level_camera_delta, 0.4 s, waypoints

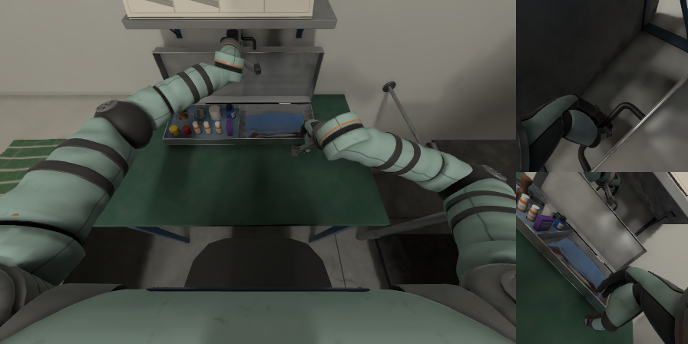R 140 413 317, 0 99 10, 0 -10 99, 39, tips 12 13 104, 18 65 105, 3 66 105. L -66 301 657, 0 60 80, 1 80 -60, 0, tips 13 -37 103, 20 -42 103, 4 -40 103. Base. Head 0 54. Camera 546, 0 88 47, 100 0 0

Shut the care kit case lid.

R500500499500500500501t500500500i500500500m500499500 L501496479504500500501t502479490i497512494m500505497 B500500500
